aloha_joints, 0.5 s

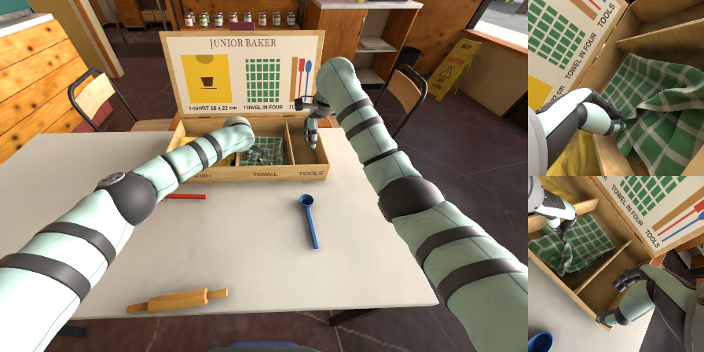R joints 79 20 -14 58 73 -126 64, 669 -140 902, -34 -2 -94, 94 6 -34, 50, tips 13 8 105, 18 71 105, 3 71 105. L joints 84 21 -62 48 60 -66 60, 727 53 791, 5 7 -100, -99 14 -4, 0, tips 12 -35 105, 18 -40 105, 4 -40 107. Torso joints 169. Base. Head 0 36. Camera 199 0 1281, 66 0 -75, 0 -100 0
[1.462, 0.366, -1.081, 0.838, 1.039, -1.144, 1.049, 0.00, 0.012, -0.035, 0.105, 0.018, -0.040, 0.105, 0.004, -0.040, 0.107, 1.383, 0.350, -0.245, 1.010, 1.271, -2.198, 1.118, 0.62, 0.013, 0.008, 0.105, 0.018, 0.071, 0.105, 0.003, 0.071, 0.105, 0.169, 0.000, 0.000, 0.000, -0.001, 0.620]

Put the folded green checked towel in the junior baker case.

[1.517, 0.324, -1.020, 0.736, 1.231, -1.321, 0.967, 0.00, 0.013, -0.047, 0.101, 0.017, -0.033, 0.102, 0.004, -0.034, 0.104, 1.382, 0.350, -0.245, 1.011, 1.271, -2.198, 1.118, 0.62, 0.013, 0.008, 0.105, 0.018, 0.070, 0.105, 0.003, 0.071, 0.105, 0.169, 0.000, 0.000, 0.000, -0.001, 0.622]
